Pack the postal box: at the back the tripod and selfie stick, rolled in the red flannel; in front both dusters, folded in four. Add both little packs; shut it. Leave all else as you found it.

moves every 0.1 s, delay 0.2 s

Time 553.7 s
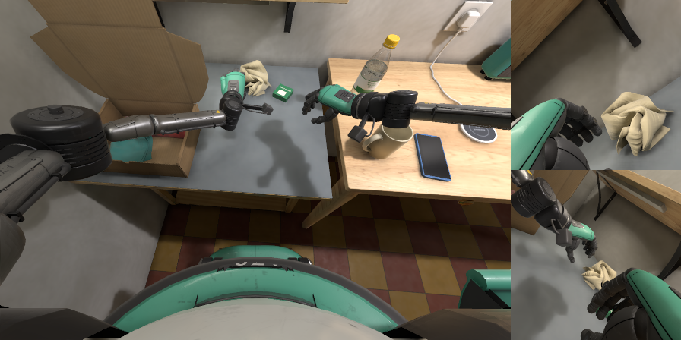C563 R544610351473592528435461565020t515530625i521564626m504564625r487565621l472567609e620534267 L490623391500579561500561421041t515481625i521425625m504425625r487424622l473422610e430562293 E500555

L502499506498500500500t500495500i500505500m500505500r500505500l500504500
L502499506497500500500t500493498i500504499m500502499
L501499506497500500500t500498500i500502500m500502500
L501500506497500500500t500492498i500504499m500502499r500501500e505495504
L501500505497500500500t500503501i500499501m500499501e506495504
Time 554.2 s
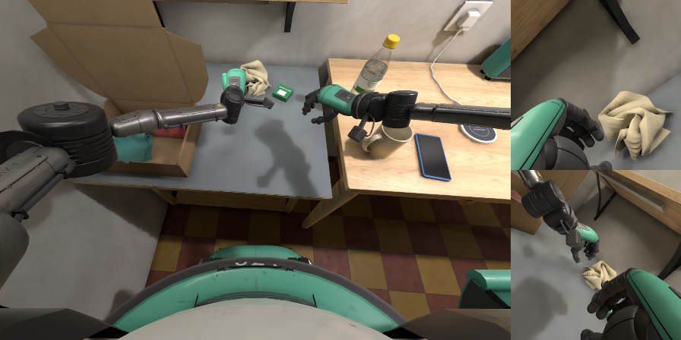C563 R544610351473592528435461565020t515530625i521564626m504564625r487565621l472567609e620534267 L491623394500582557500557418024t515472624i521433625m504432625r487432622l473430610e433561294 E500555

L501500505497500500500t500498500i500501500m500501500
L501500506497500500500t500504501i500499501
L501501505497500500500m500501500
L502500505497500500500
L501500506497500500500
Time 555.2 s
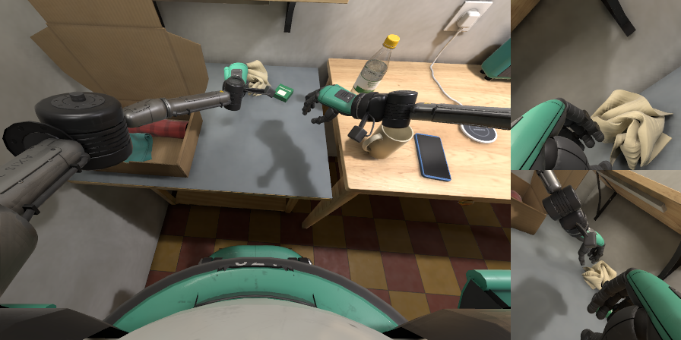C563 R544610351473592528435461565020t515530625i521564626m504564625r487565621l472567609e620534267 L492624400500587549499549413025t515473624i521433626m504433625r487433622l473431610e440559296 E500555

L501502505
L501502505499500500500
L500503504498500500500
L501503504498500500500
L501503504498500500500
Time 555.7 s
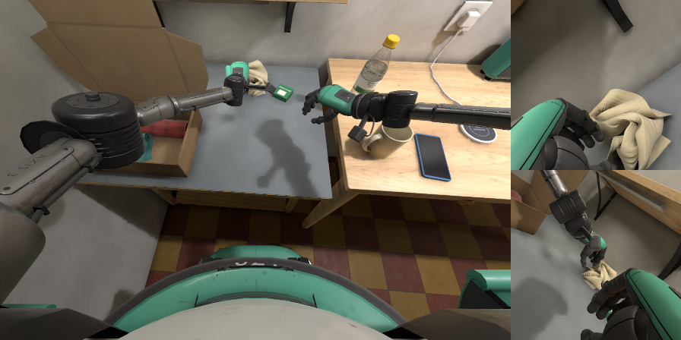C563 R544610351473592528435461565020t515530625i521564626m504564625r487565621l472567609e620534267 L493626403500589546499546411025t515473624i521433626m504433625r487433622l473431610e445559296 E500555

L501504502
L500504501
L500504501
L500504501
L500504501
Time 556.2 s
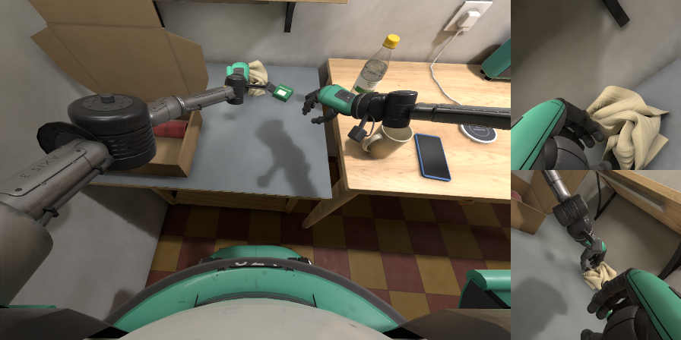C563 R544610351473592528435461565020t515530625i521564626m504564625r487565621l472567609e620534267 L493628404500590544499544410025t515473624i521433626m504433625r487433622l473431610e450560296 E500555

L500504501
L500503501
L500503500
hold
hold
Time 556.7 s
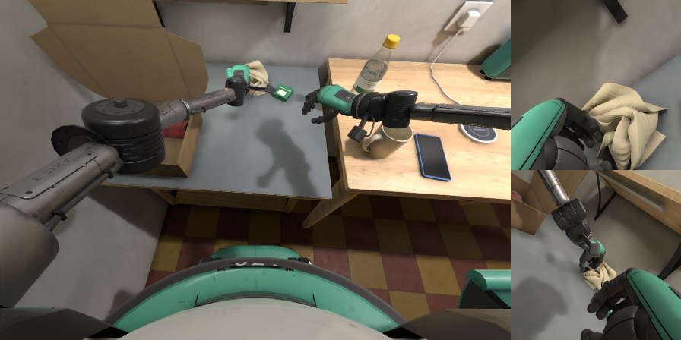C563 R544610351473592528435461565020t515530625i521564626m504564625r487565621l472567609e620534267 L493630405500590544499544410025t515473624i521433626m504433625r487433622l473431610e453561295 E500555

hold
L500500500t500496500i500506499m500504500r500504500l500504500
Lt500495500i500507499m500505500r500505500l500505500
Lm500505500r500505500l500506500
L500500500500499500500t500495500i500505500m500505500r500505500l500506499
Lt500496500m500505500r500505500l500506500
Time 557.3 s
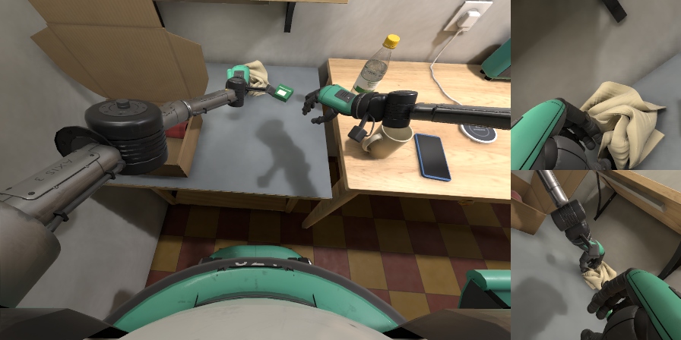C563 R544610351473592528435461565020t515530625i521564626m504564625r487565621l472567609e620534267 L493630405500590544499544410016t515469624i521439625m504437625r487436622l472434610e454561295 E500555

L501501500t500496500i500504500m500505500r500505500l500506500
Lt500495500i500505500m500505500r500505500l500505500
Li500505500m500505500r500505500l500506500
L501500499t499495500i500505500m500505500r500505500l500506500
Lt499495500i500505500m500505500r500505500l500506500
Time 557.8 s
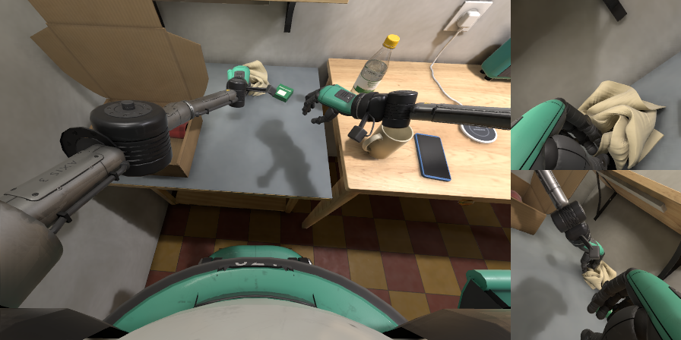C563 R544610351473592528435461565020t515530625i521564626m504564625r487565621l472567609e620534267 L493631405500590544500544410004t516463625i521445625m504444625r487444622l472443609e456562294 E500555

L500501500t500495500i500505499m500505500r500506500l501505500
L500500500t500493500i500506499m500506500r500506500
Lt500492499i500506498
Lt501490497i499507498m500503499
Lt502476492i498514495m501507496
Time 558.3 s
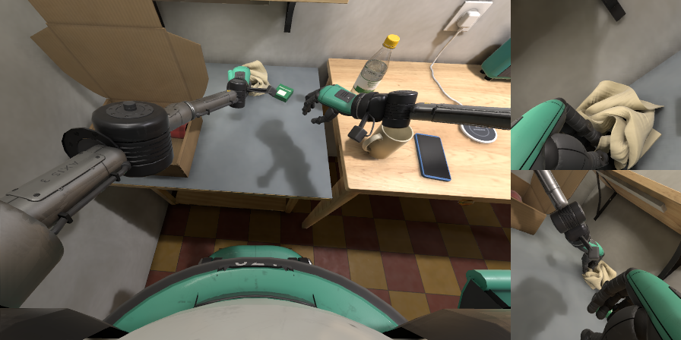C563 R544610351473592528435461565020t515530625i521564626m504564625r487565621l472567609e620534267 L494631404500590544500544410000t515461626i522448626m504450627r487452622l473451610e456562294 E500555

Lt504465485i497518492m501510494
Lt504463484i497520491
Lm502509495
hold
hold
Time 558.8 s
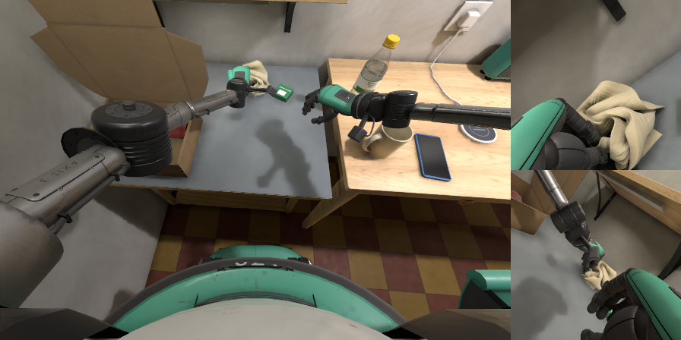C563 R544610351473592528435461565020t515530625i521564626m504564625r487565621l472567609e620534267 L494631405500590544500544410000t515458626i523448626m502453625r487453622l473451610e456562294 E500555

hold
L499497499
L499494497
L498493495
L498493493499501500500
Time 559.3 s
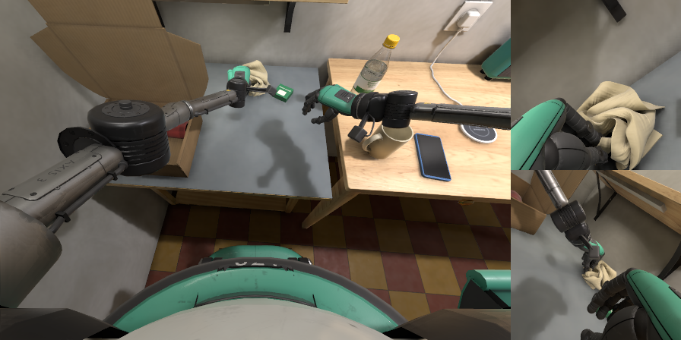C563 R543610351473592528435461565020t515530625i521564626m504564625r487565621l472567609e620534267 L493630404500590544500544410000t515458626i523448626m505453626r487453622l473451610e455562294 E500555

L498493493
L499492493
L499492493
L499492492
L499493491
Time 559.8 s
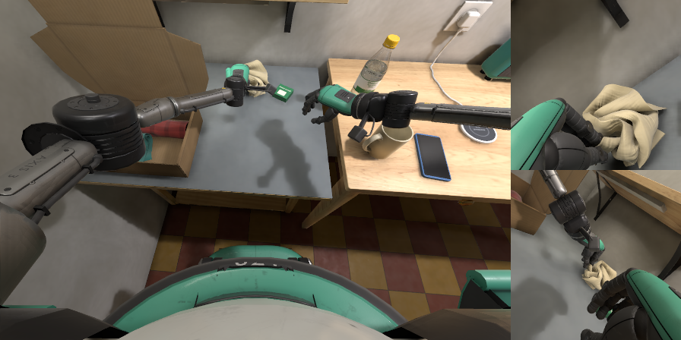C563 R544610351473592528435461565020t515530625i521564626m504564625r487565621l472567609e620534267 L493627401500590544499544410000t515458626i523448626m505453626r487453622l473451610e445560296 E500555

L499493490
L499493488
L499493487
L499493486
L500493485
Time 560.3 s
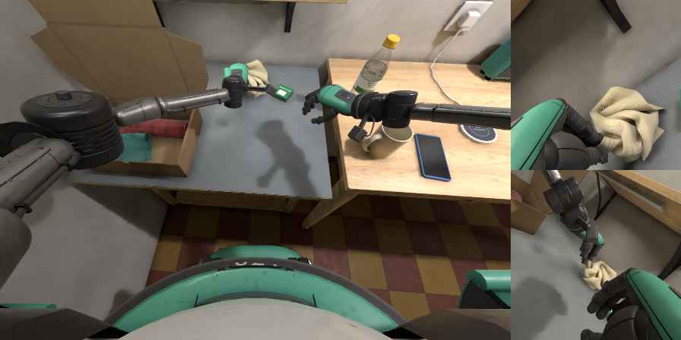C563 R544610351473592528435461565020t515530625i521564626m504564625r487565621l472567609e620534267 L492623395500590543499543410000t515458626i523448626m505453626r487453622l473451610e436558296 E500555

L500493485
L499494484e487495499
L499494484
L500493484
L500493484
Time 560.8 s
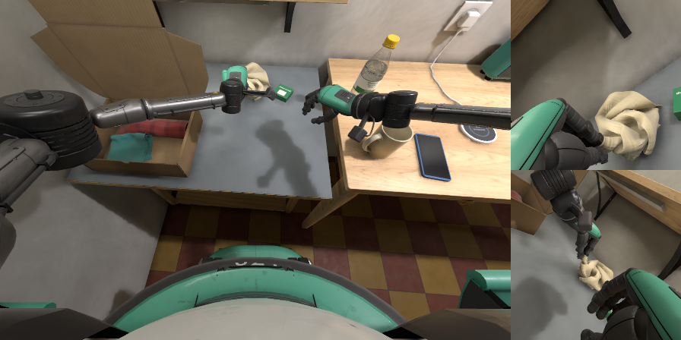C563 R544610351473592528435461565020t515530625i521564626m504564625r487565621l472567609e620534267 L492620387500590544499544410000t515458626i523448626m505453626r487453622l473451610e428557295 E500555

L500493484
L500492484
L500492485
L500492485
L499492484e491495498
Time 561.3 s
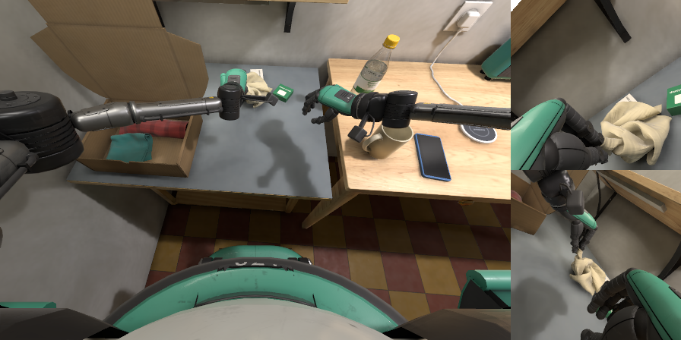C563 R544610351473592528435461565020t515530625i521564626m504564625r487565621l472567609e620534267 L492615378500590543499543410000t515458626i523448626m505453626r487453622l473451610e422556293 E500555

L500492484e491494498
L500492484
L500492483
L500491484
L501491484
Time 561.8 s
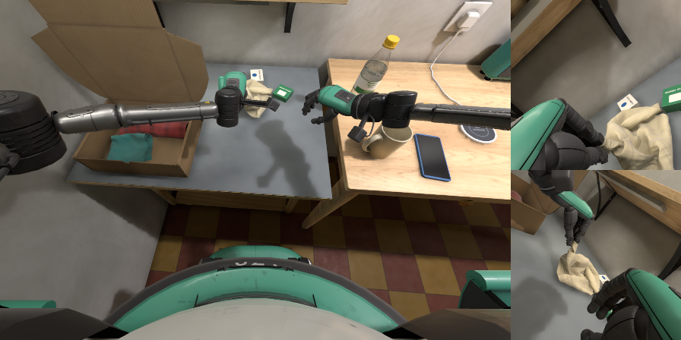C563 R544610351473592528435461565020t515530625i521564626m504564625r487565621l472567609e620534267 L491611370500590543499543410000t515458626i523448626m505453626r487453622l473451610e417554291 E500555

L500492484
L500495490
hold
hold
L500500500
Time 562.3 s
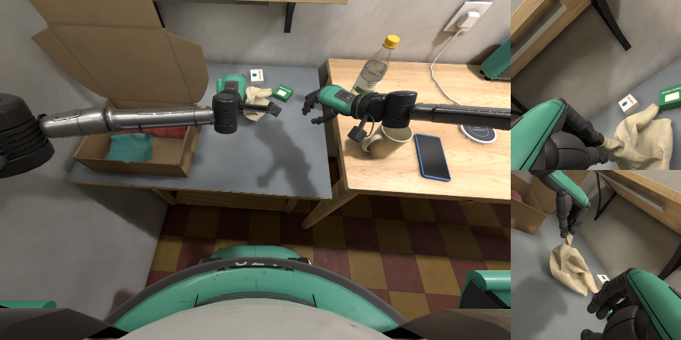C563 R544610351473592528435461565020t515530625i521564626m504564625r487565621l472567609e620534267 L491608363500590543499543410000t515458626i523448626m505453626r487453622l473451610e413554290 E500555

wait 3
R500500501 B499500500
R500500503 B497500500
R500499505 B495500500
R500499506 B494500500
R500499507 B492500500
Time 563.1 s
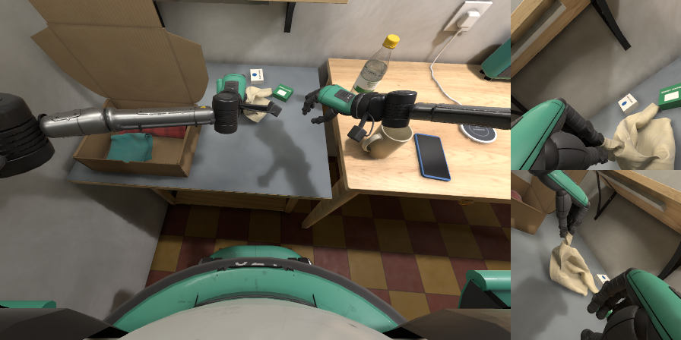C563 R544611351473592528435461565020t515530625i521564626m504564625r487565621l472567609e619534267 L491608363500590543499543410000t515458626i523448626m505453626r487453622l473451610e413554289 E500555

R500500510 B490500500
R500499512 B488500500
R499499512 B487500500
R500499513 B486500500
R500500514 B486500500
